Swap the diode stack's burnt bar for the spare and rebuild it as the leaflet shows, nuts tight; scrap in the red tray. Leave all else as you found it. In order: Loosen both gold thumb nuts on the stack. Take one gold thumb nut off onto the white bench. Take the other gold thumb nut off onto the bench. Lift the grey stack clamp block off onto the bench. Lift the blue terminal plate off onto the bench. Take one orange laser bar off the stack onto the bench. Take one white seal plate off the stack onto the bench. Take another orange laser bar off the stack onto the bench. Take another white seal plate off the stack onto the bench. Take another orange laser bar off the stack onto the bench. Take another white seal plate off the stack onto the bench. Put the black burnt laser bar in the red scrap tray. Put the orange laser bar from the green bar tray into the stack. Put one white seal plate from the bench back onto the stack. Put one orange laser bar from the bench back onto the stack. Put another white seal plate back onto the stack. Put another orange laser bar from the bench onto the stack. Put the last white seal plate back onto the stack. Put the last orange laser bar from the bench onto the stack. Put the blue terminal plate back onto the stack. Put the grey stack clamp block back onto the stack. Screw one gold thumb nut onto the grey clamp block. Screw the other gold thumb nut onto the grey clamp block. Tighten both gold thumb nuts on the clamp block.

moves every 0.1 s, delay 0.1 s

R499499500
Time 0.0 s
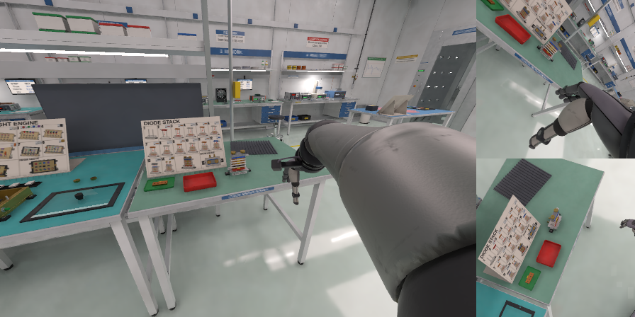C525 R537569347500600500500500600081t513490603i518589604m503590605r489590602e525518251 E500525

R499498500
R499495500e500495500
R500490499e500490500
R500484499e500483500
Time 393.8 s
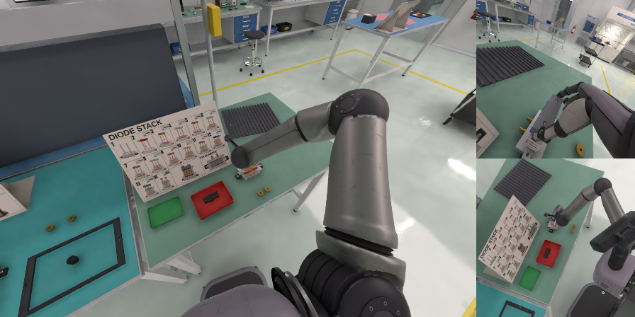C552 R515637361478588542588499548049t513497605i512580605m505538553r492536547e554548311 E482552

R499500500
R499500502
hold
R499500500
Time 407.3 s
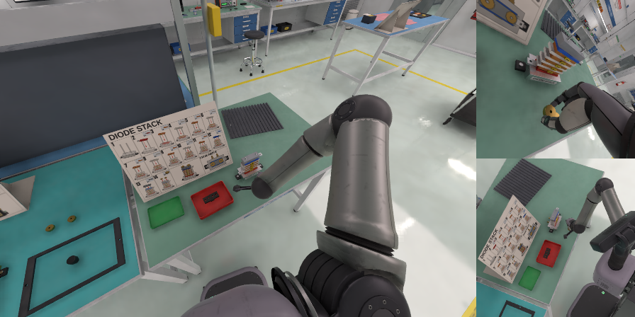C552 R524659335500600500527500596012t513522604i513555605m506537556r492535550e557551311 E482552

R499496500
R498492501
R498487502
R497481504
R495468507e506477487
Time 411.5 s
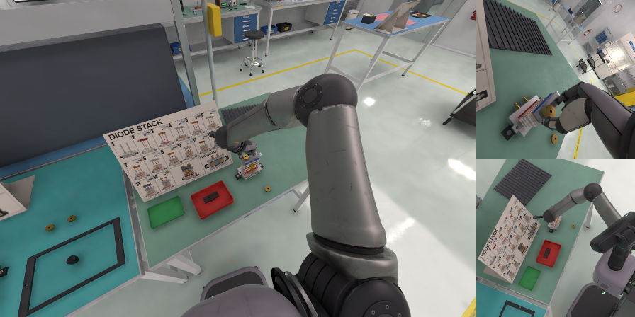C552 R510635358499600500585500552011t511522604i513555605m506537556r492535550e537542310 E482552

R499499498500569500500t504509498m500501498r500501498
R498499499500569500500t503510497i501490497
R498499499500568500500t503511497i502489497m500500498
R499499499500564500500t502510498r500500499
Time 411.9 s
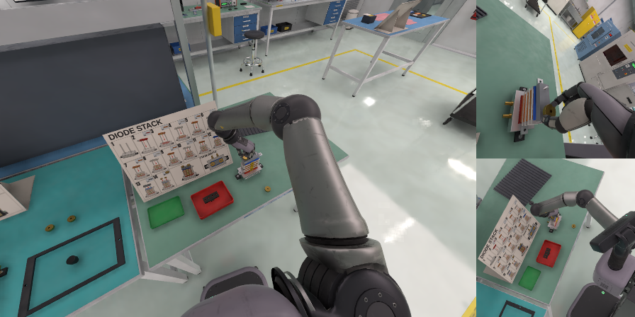C552 R509635358500600500596500471010t512524604i513555605m506538554r492536548e529553314 E482552

R499499499500545500500t502509498
hold
R499499499500508500500
hold
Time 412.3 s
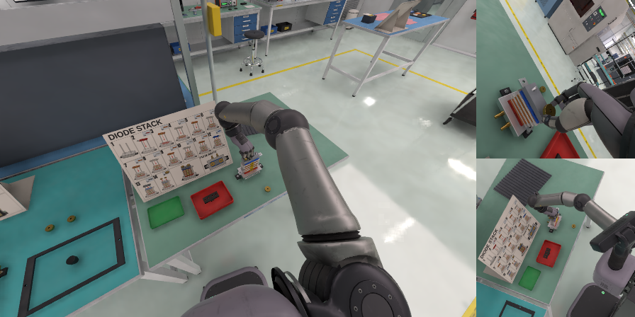C552 R509635358500600500571500429010t512524604i514555605m506538553r492536547e527562316 E482552

Rt502506499i500491498
Rt502503500i500495499
Rt500501500i500498500
Rt499500500i501501500
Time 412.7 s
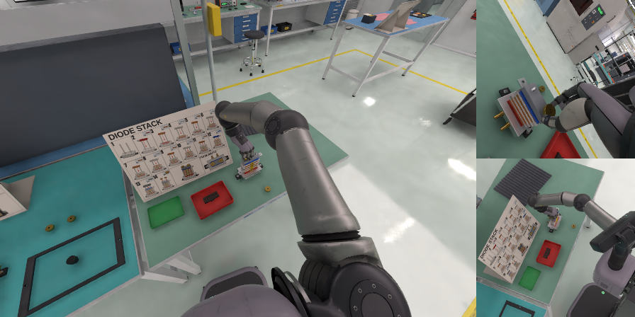C552 R509635358500600500570500428011t513523605i513556606m506538553r492536547e527563316 E482552

Rt500498500i501502500
Rt500497500i500503500
Rt500495500i500504500
Rt500493500i499506500m500499504r500499504
Rm500500505
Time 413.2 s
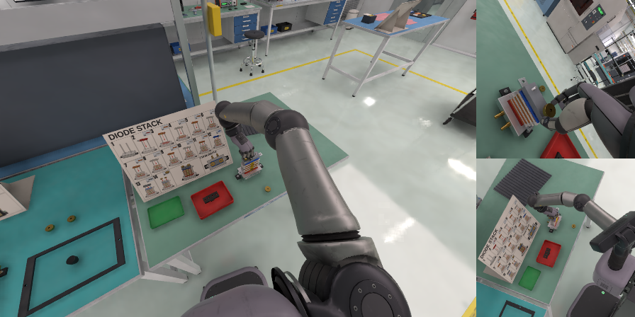C552 R509635358500600500570500428017t512519605i514560606m506538553r492536547e527563316 E482552

Rm500500505r500499505
Rm500500505r500499505
Rm500499504
hold
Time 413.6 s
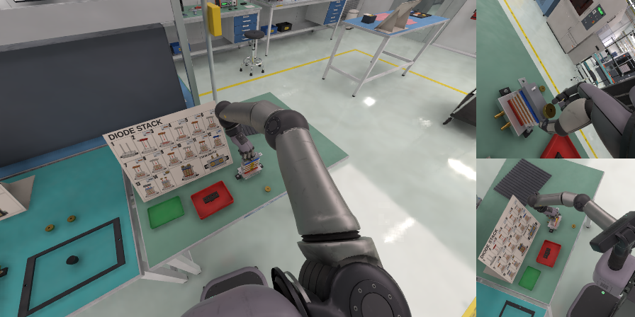C552 R509635358500600500570500428023t513515605i513564606m506537560r492534554e527563316 E482552

Rm500500502r500500501
hold
R499497499
R500489499
R502480497500497500500
R513481489500483500500
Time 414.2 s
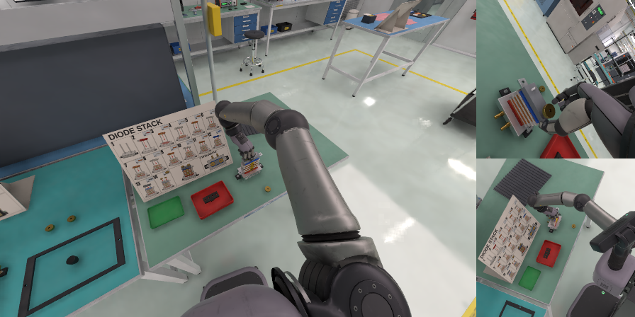C552 R509634358500600500570500428023t513515605i513564606m506537562r492534555e527562316 E482552

R526489481500468500500
R535498474500458500500
R538504472500454500500
R537511471500452500500e537467484
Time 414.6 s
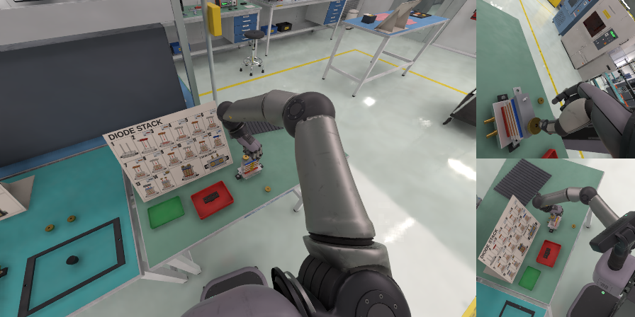C552 R515630354500600500585500447023t513515605i513564606m506537562r492534555e537550313 E482552

R533518472500452500500
R527530474499454499500
R520541477499456499500
R514550481499459499500
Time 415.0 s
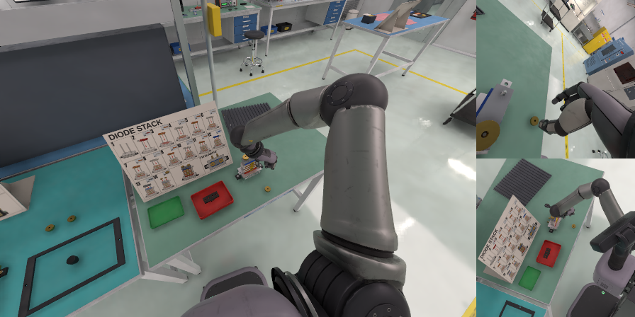C552 R529636344500600501600500509023t513515605i513564606m506537562r492534555e548541309 E482552

R509552483500463500500
R506546486500469500500
R504536489500476500500
R502522493500485500500
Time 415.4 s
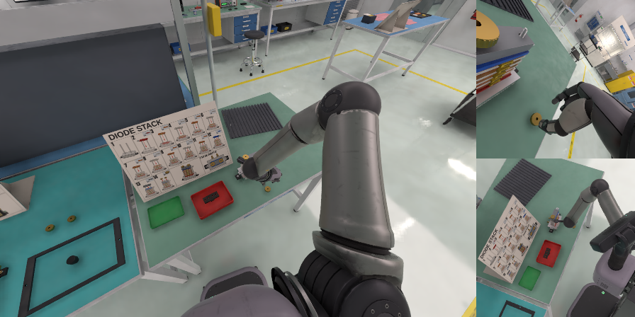C552 R534654338500600500585499553023t513515605i513564606m506537562r492534555e548546311 E482552

R500510496
hold
hold
hold
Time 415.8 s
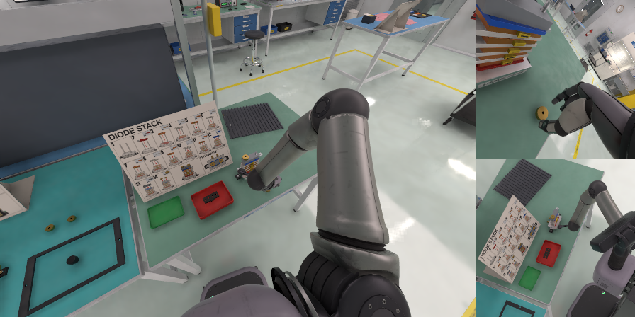C552 R534660337500600500577500564023t513515605i513564606m506537562r492534555e547549313 E482552

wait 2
R498504500
R497510500
R497513500
R498512500
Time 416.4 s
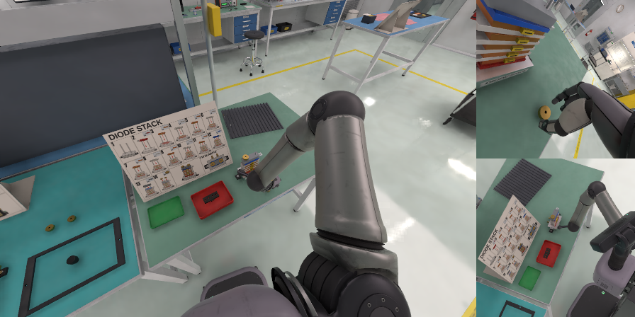C552 R534662337500600500577500563023t513515605i513564606m506537562r492534555e547551313 E482552

R499508499
hold
hold
hold
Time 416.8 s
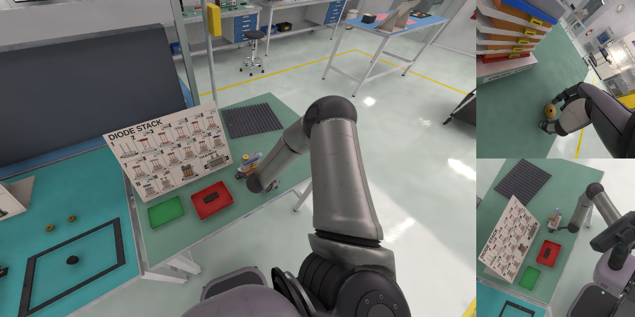C552 R534665337500600500577500563023t513515605i513564606m506537562r492534555e545554314 E482552

Rt500505500i500494500
hold
Rt500505500i500493500
Rt500505500i500493500
Rt500505500i500493500
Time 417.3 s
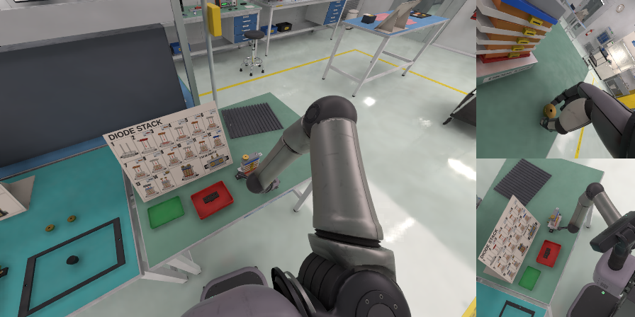C552 R534665337500600500577500563015t513519605i513558606m506537562r492534555e545554314 E482552

Rt500505500i500493500
Rt500502499i500495498
Rt500506498i501491497m500500499r500500499
Rt501511497i502488496m500500497r500500497
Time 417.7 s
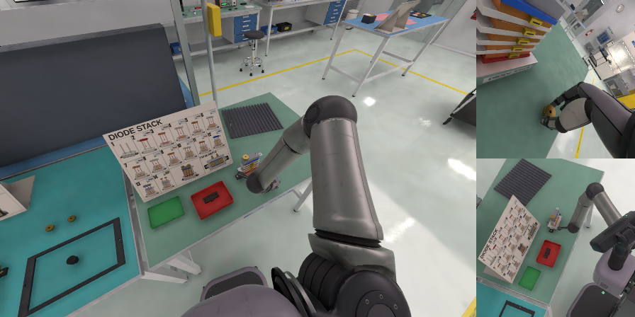C552 R534665337500600500577500563012t513520605i513554606m506537562r492534555e545554314 E482552

Rt501514497
Ri502489497m500500497
Rm500500497r500500498
Ri502488496r500500498
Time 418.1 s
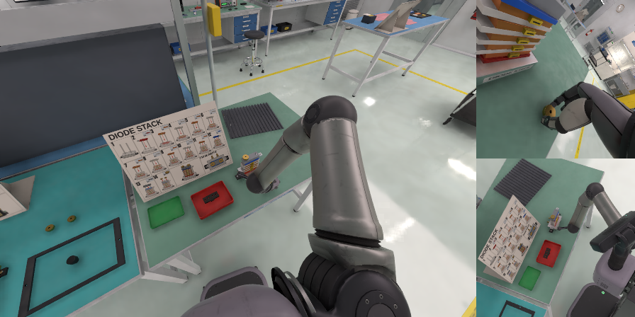C552 R534665337500600500577500563011t512522605i513553606m506537559r492534552e545554314 E482552

hold
Rm500500497r500500498
hold
hold
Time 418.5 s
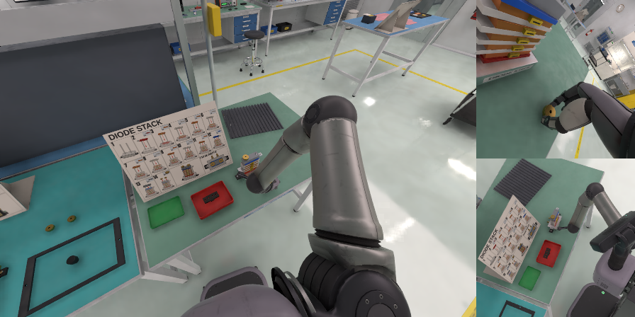C552 R534665337500600500577500563011t512522605i513553606m506537556r492534550e545554314 E482552

R499497500m500500498r500501498
R499496500
R499493501
R498490502t502512497m500501499r500501499
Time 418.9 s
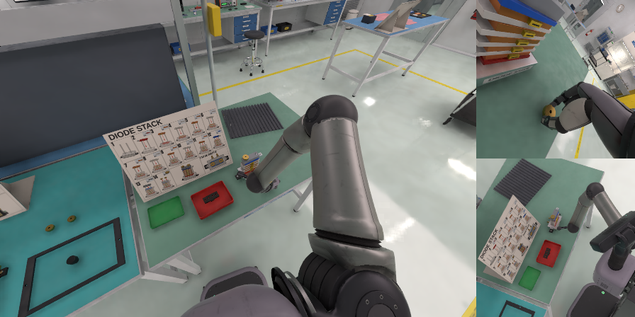C552 R534664337500600500577500563011t512522605i513553606m506537554r492535548e545553314 E482552

R497484504
R495478506500499500500
R494469509500495500500
R493461511500490500500
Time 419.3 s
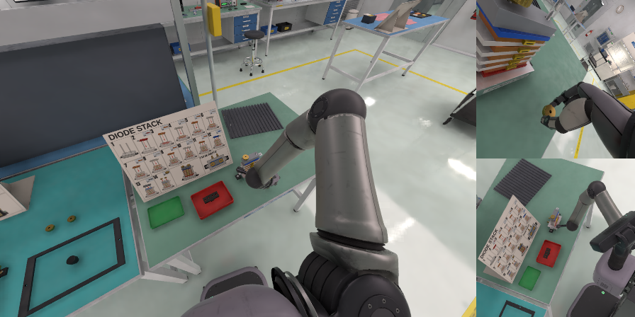C552 R533659339500600500577500564011t513522605i513553606m506538553r492536547e546549313 E482552

R492455512500484500500
R491451512500480500500e519465476
R490451515500478500500e520467475
R489454518500477500500
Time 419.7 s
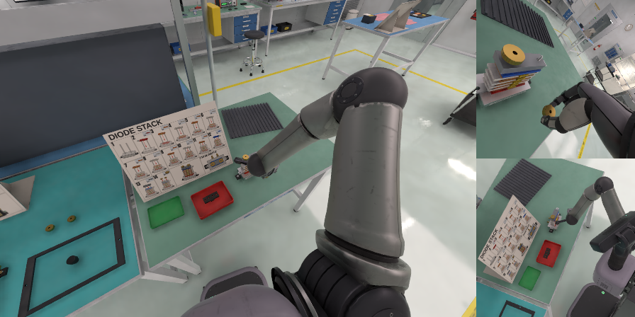C552 R530643343500600500563500578011t513522605i514553606m506538553r492536547e550538307 E482552

R487462525500478500500
R484472532500479500500
R481482537500482500500
R481491538500485500500
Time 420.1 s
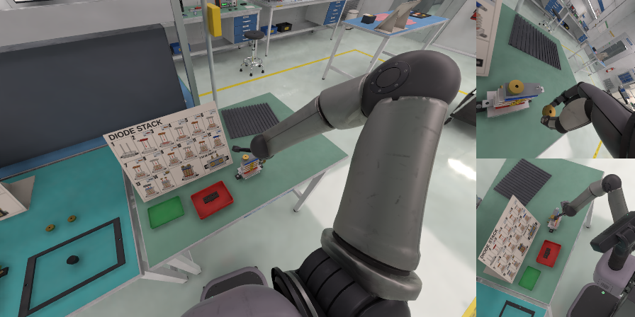C552 R525631353500600500540500592011t513522605i514553606m506538553r492536547e555530300 E482552

R485500531500489500500
R490506521501493500500
R494506511501496500500
hold
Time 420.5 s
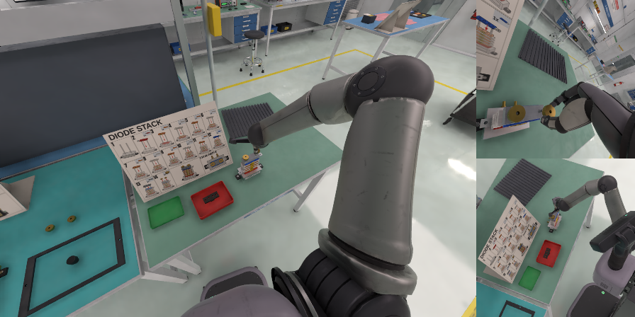C552 R521631363500600500528500596011t513522605i514553606m506538553r492536547e552532303 E482552

hold
hold
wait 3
R500501499
R500503499
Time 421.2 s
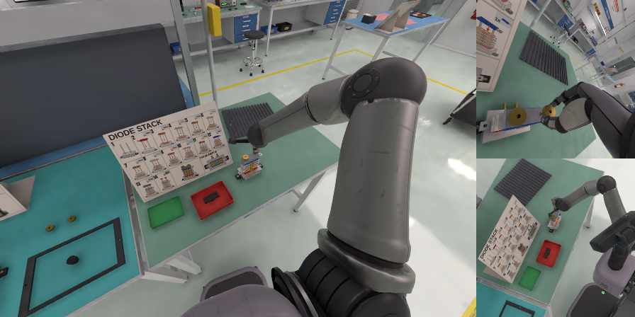C552 R520632364500600500527500596011t513522605i514553606m506538553r492536547e551533304 E482552

R500505500
R500505500
R499504500
R499504499
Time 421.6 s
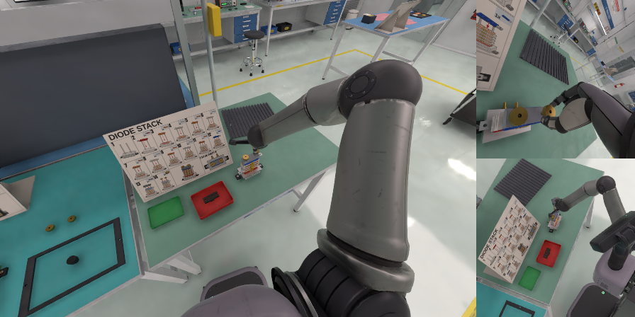C552 R521633364500600500527500596011t513522605i514553606m506538553r492536547e551535304 E482552

R499504499
R499505499
R499504499
hold
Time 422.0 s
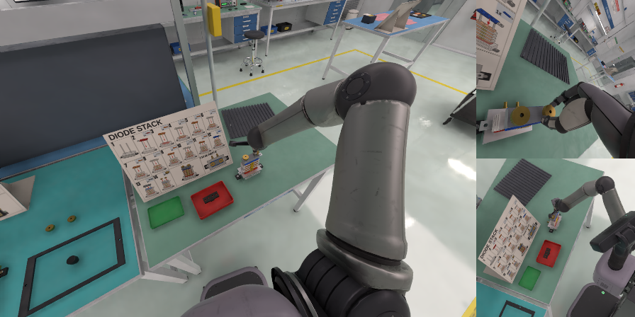C552 R520635364500600500527500596011t513522605i514553606m506538553r492536547e550536305 E482552

R499500499
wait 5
R499500498
hold
hold
hold
R499500498
R499500497500504500500
R499500498500523500500
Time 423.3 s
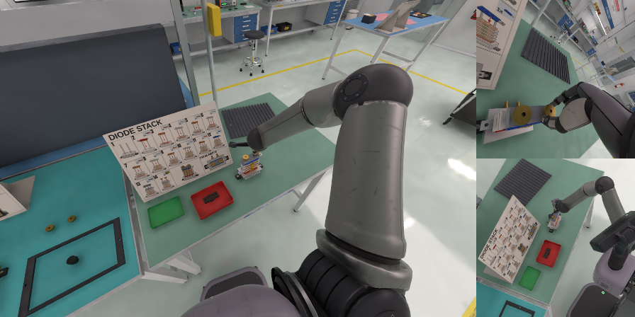C552 R520636364500600500527500596011t513522604i513554606m506538553r492536547e550536306 E482552

R499500498500545500500
R499500499500561500500
R499500498500567500500
R499500498499568500500
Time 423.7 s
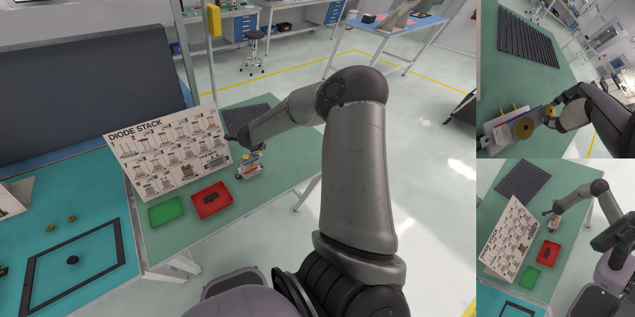C552 R521636364499600501565500576011t513522604i514554606m506538553r492536547e543538308 E482552

R499500498499568500500
R499500498499568500500
R498500498500568500500
R498500499500568500500
